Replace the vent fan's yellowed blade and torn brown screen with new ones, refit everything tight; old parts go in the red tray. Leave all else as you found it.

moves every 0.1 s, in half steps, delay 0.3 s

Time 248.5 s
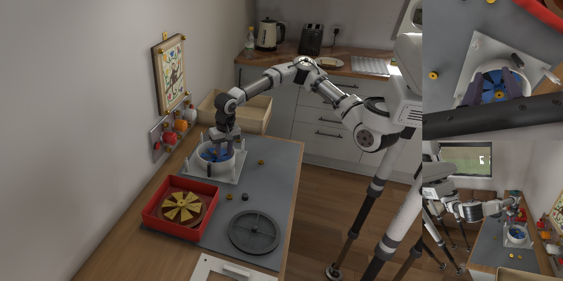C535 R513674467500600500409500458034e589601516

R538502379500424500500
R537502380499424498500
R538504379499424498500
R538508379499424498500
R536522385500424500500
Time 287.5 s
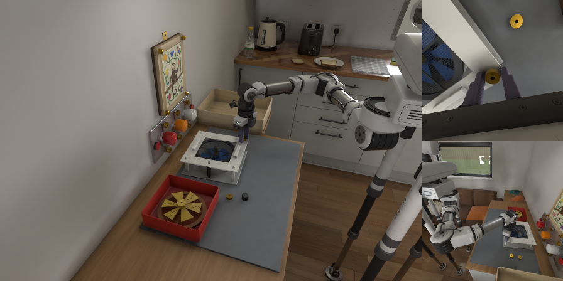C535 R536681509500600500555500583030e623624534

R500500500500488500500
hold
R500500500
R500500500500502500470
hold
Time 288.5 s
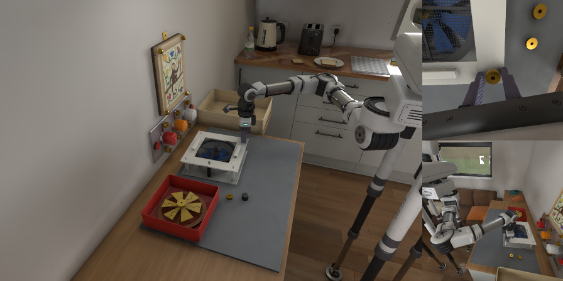C535 R536681509500600500508500600024e623624534

R500500500500530500500
R500500500500574500500
R500500500498606501500e500502500
R500500500498616501500
R500500500498618501500
R500500500500618503500
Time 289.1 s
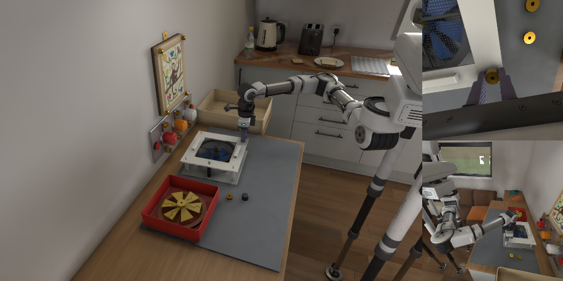C535 R536681509500600501532499595022e623623534

R500500500500618503500
R500500500500618503500
R500500500500618503500
R500500500500618503500e506498501
R500500500501620502500
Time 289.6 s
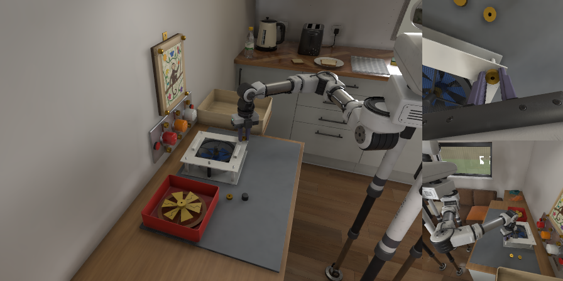C535 R536681509501600500598499520022e623622534

R500500500501620502500
R500500500501618502500
R500500500501618502500
R500500500501618502500
R500500500501618502500e504492499
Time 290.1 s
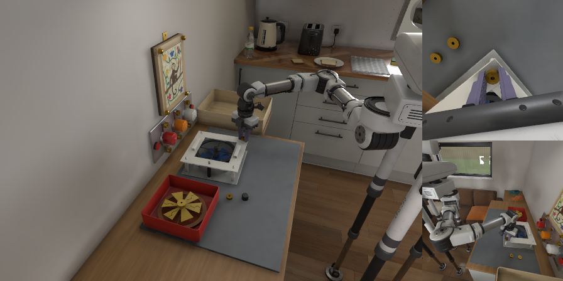C535 R535681509501600500565499424022e623620534

R500500500501618502500
R500500500501618502500
R500500500503618500500
R500500500503618500500e502488499
R502500499501618502500
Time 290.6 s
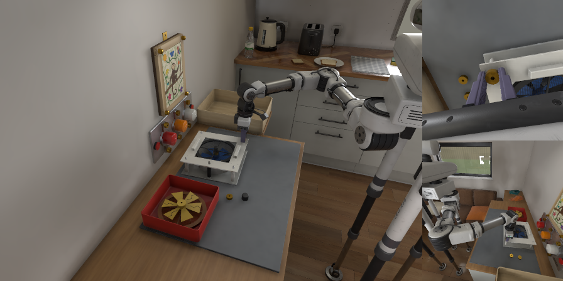C535 R535681509500600499466499406022e623618533

R502500499501618502500
R502500499500618500500
R500500500500618500500
R500500500500618500500e498484497
R500500500500618500500
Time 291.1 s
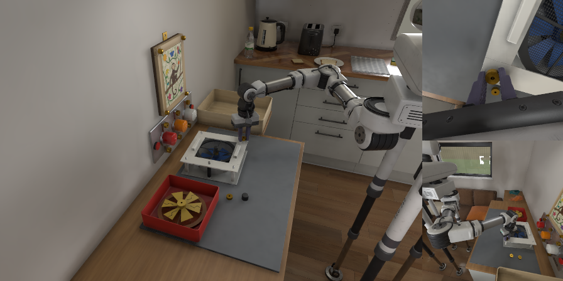C535 R536681509500600500401500483022e623614533

R500500500501590502500
R500500500501544502500
hold
hold
R500500500500500500510
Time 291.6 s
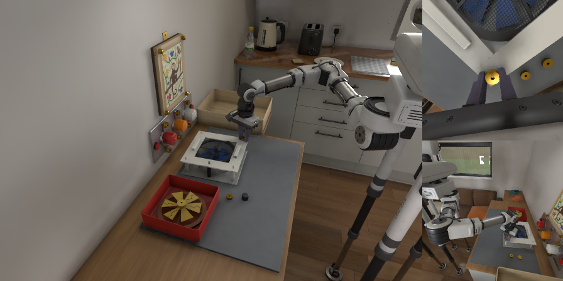C535 R536681509500600500432500573022e622609532

R500500500500500500508
hold
hold
R500500500500490500500
R500500500500452500500
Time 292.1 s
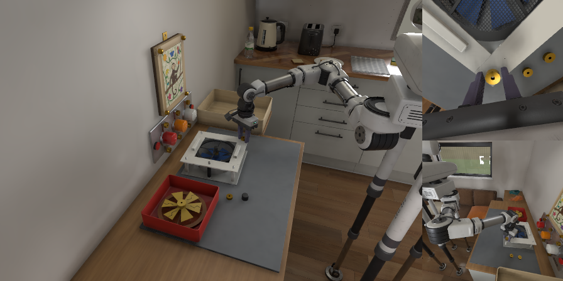C535 R536681509500600500436500577032e622609532

R500500500500414500500
R500500500500394500500
R500500500500390500500e504522505
R500502500500390500500
R500500500500390500500
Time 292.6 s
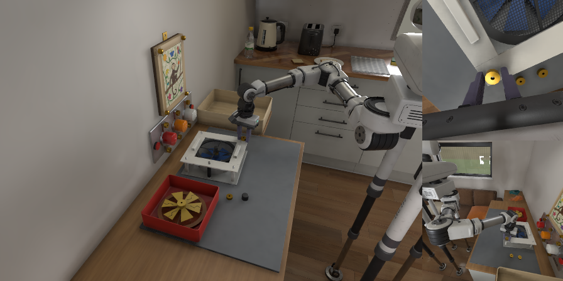C535 R536681509500600500410500544030e623610532

R500500500502390499500
R500500500502390499500
R500500500500390500500
R500500500499392498500
R500500500499392498500
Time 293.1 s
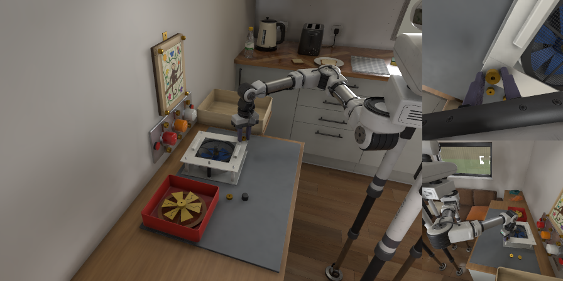C535 R536681509500600500414500450030e623615533

R499500498500390500500
R500500500500390500500
R500500500500390500500
R500500500500390500500
R500500500500400500500e498514501
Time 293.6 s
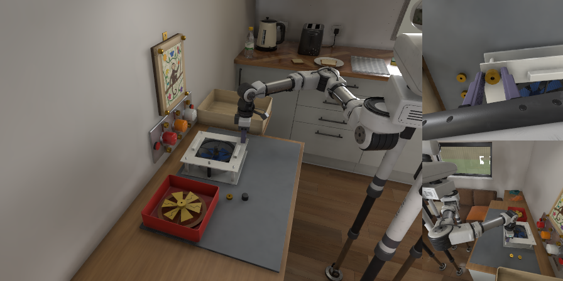C535 R536681509500600500494500400030e623618533

R500500500502438499500
hold
hold
hold
R500500500500500500470
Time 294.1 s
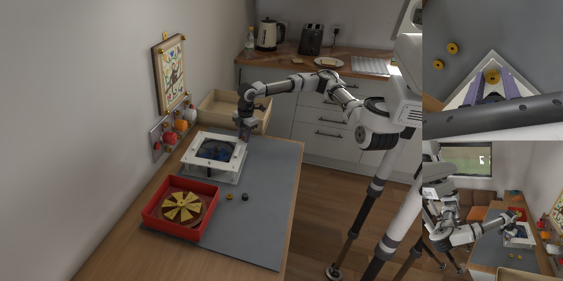C535 R536681509500600500565500424030e623620534

hold
hold
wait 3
R500500500498510501500
R500500500498548501500
R501500502500586500500
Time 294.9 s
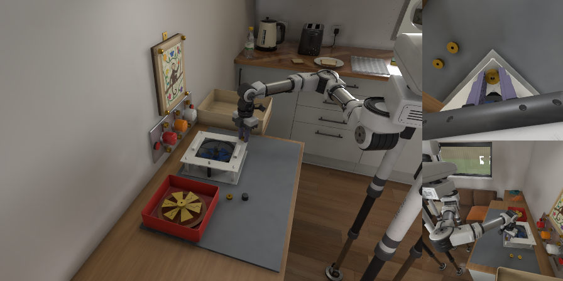C535 R535681509500600500565500424022e623620534

R501500502500606500500
R500500500500610500500e503496500
R500500500501610502500
R500500500501610502500
R500500500501608502500
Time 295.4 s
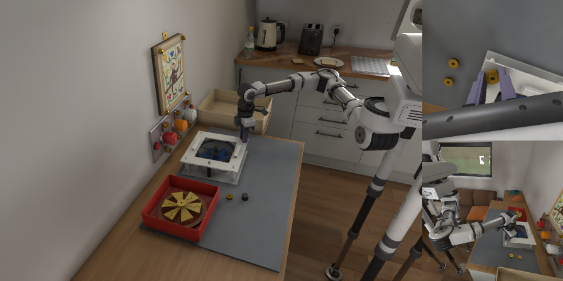C535 R535681509500600500519500402022e623619533

R500500500501608502500
R500500500501610502500
R500500500501610502500
R500500500501610502500
R500500500501608502500e502492499
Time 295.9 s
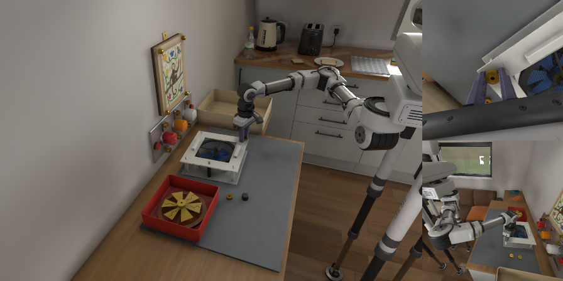C535 R536681509500600500429500429022e623616533

R500500500501598502500
R500500500501580502500
R500500500501548502500
hold
hold
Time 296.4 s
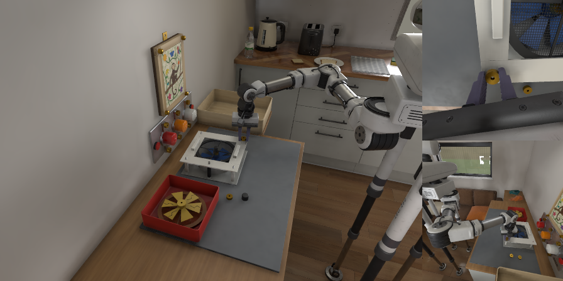C535 R536681509500600500401500516022e623613533

hold
R500500500500520500500
R500500500500534500500
R500500500501528502500
hold
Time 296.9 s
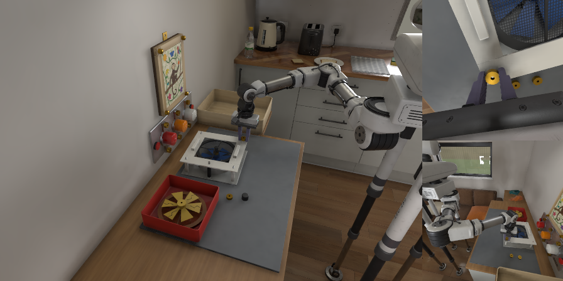C535 R536681509500600500407500536022e623612532

hold
R500500500500504500500
hold
hold
R500500500500504500518
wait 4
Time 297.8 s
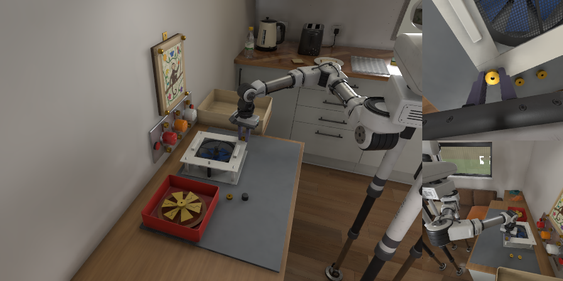C535 R536681509500600500413500550022e623611532

hold
R500496500
R501478502
R500460507500498500500
R496462540500492500500
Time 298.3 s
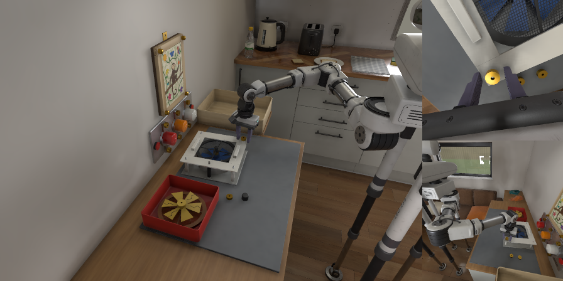C535 R536681509500600500414500551040e623611532

R491478576500486500500
R488504597500482500500
R490528596500482500500
R493558572500482500500
R494578546500482500500
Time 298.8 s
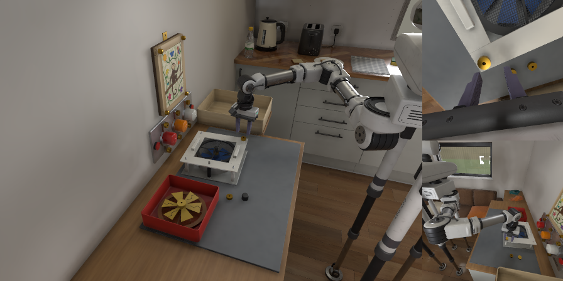C535 R535674517500600500412500547040e624609532

R495576521
R499558506501496502500
R500532500
hold
hold
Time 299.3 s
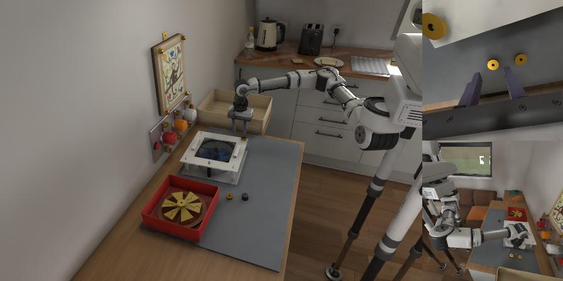C535 R533689533501600500406501533040e623618533

hold
R499514498
R499528498
R499536498
R500532500
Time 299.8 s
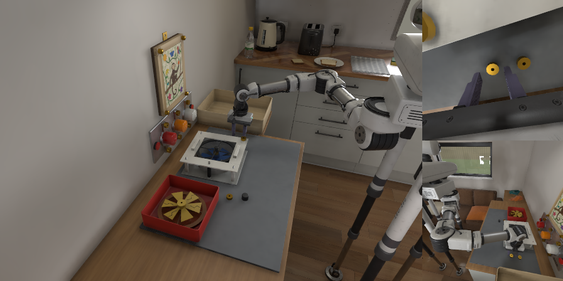C535 R533693533500600500406500533040e623620534

R500520500
hold
hold
R500500500
R500500500500500500460
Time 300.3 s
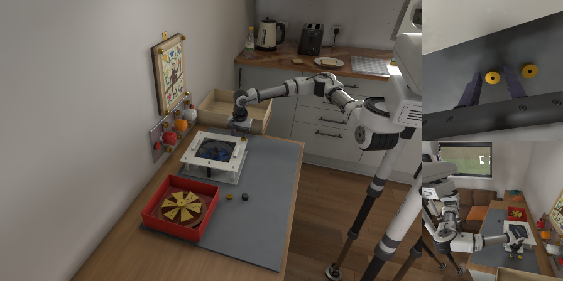C535 R532700532500600500406500533040e622624534

hold
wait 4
R500498500
R500484500
R500464500500496500500
R494434499500482500500e496476498
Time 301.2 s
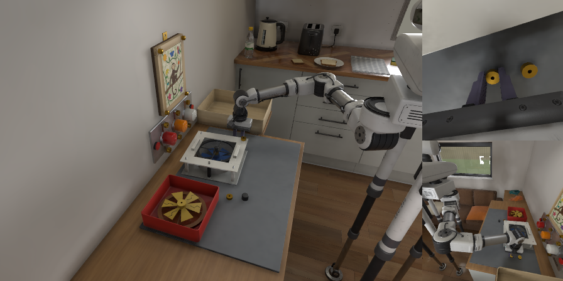C535 R533700532500600500406500533022e622624534

R485410496500466500500
R455402488500456500500
R423410482500452500500
R392436477500450500500
R379462476500450500500
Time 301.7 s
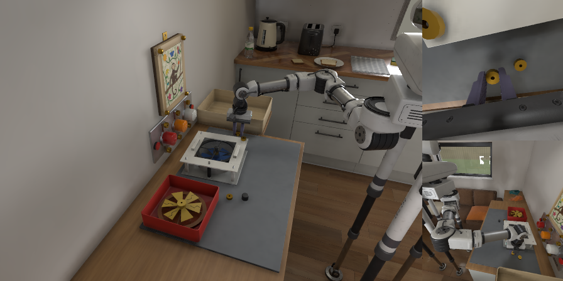C535 R531688532500600500402500521022e622619533

R372484473502450499500
R375496474501450502500
R395506477501450502500
R423510486501452502500
R458510493501470502500
